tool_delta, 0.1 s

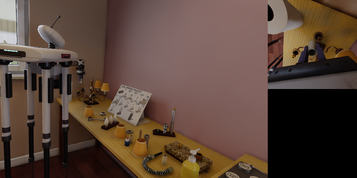R -631 366 2180, 0 100 0, 37 0 93, 26. Base. Camera 637, 2 19 98, 100 -9 0

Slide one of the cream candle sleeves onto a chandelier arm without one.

R509519511499500500497 B500500500
